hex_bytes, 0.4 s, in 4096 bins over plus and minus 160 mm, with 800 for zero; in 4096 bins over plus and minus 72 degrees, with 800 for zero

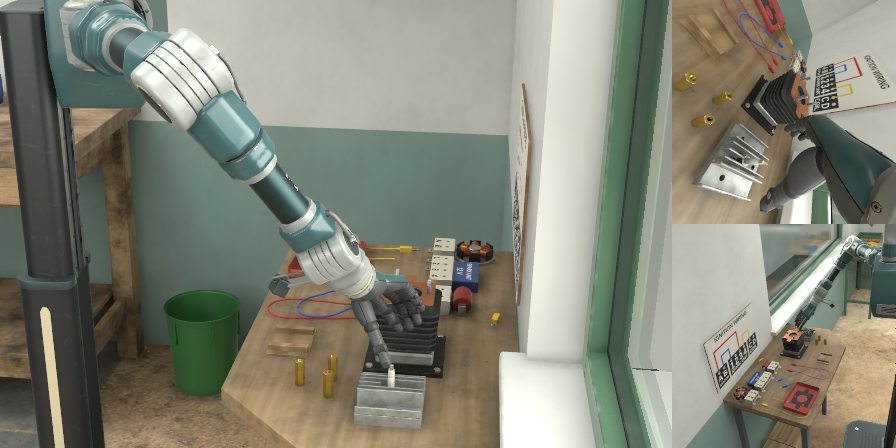R 89 718 1378, 43 90 -11, 26 -1 96, 96, tips 15 -12 123, 21 106 124, 4 106 125, -13 106 121, -28 105 102. Base. Camera 829, 0 36 93, 100 0 0

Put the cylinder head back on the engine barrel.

8727AB8EB7B77C577B000800800800800800800800800800800800800800800800800800800
